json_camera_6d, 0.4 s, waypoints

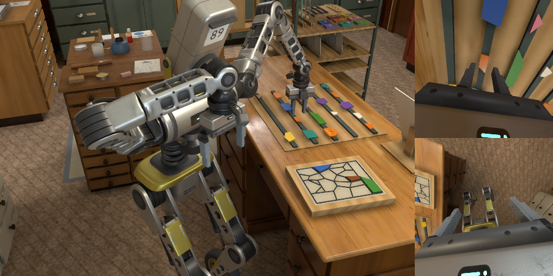R 42 33 1020, 5 84 54, -73 40 -55, 110. L 395 -118 1764, 5 84 54, 98 -13 12, 37. Base. Camera 931, -5 -84 -54
{"right": {"position": [0.042, 0.033, 1.020], "rotation": [0.679, 0.368, -0.636, -0.733, 0.397, -0.553], "gripper": 0.110}, "left": {"position": [0.395, -0.118, 1.764], "rotation": [-0.170, -0.525, 0.834, 0.984, -0.130, 0.119], "gripper": 0.037}, "base": [0.000, 0.000, 0.000]}

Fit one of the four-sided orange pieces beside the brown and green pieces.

{"right": {"position": [0.042, 0.033, 1.020], "rotation": [0.679, 0.368, -0.636, -0.733, 0.397, -0.553], "gripper": 0.110}, "left": {"position": [0.396, -0.091, 1.781], "rotation": [-0.177, -0.526, 0.832, 0.983, -0.133, 0.125], "gripper": 0.037}, "base": [0.000, 0.000, 0.000]}
